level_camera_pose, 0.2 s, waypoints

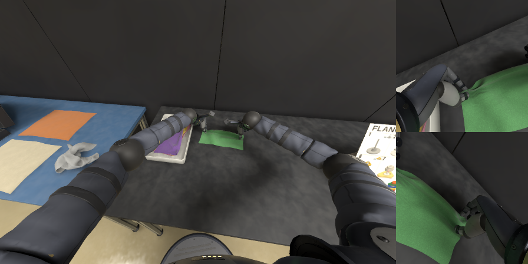R 243 565 524, 9 100 -4, 12 3 99, 15, tips 15 26 125, 15 68 126, 6 44 74, -10 40 66, -22 39 59. L 45 565 572, 31 95 -3, -12 1 -99, 1, tips 15 -29 124, 18 -44 123, 7 -45 63, -10 -43 56, -22 -42 51. Base. Head -8 46. Camera 581, 0 72 70, 100 0 0
R561641381509600496512503599015t500500500i500500500m500500500r500500500l500500500 L511641393531595497488501401001t500500500i500500500m500500500r500500500l500500500 B500500500 E500500

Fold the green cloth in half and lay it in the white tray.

R561642381509600496512503599007t500506500i500495500r500500499 L511642393531595497488501401000t502479494i504517491
